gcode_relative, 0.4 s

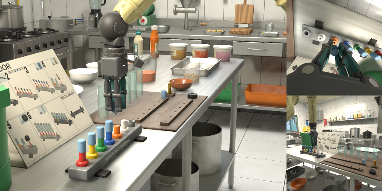R 793 -60 1019, -1 0 -100, 40 92 0, 18. Base. Camera 803 1325 1388, -6 -97 -24, -100 7 -1

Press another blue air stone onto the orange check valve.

G91 G1 X-1.0 Y0.6 Z-31.0 A0.0 B0.0 C0.0 S1.1
